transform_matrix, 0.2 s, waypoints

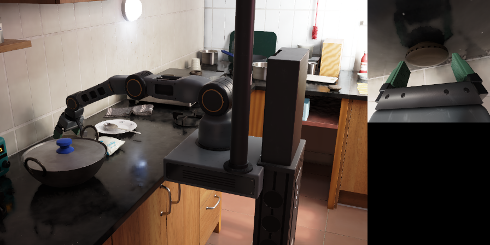R 783 -68 39, 47 -8 -88, 17 98 1, 94. Base. Camera -338 1231 672, 37 -87 -34, -92 -39 0
matrix: -0.864 0.173 0.473 0.783 0.156 0.985 -0.076 -0.068 -0.479 0.008 -0.878 0.039; gripper: 0.094
base: 0.000 0.000 0.000

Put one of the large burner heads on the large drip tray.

matrix: -0.862 0.173 0.476 0.783 0.155 0.985 -0.076 -0.068 -0.482 0.009 -0.876 0.035
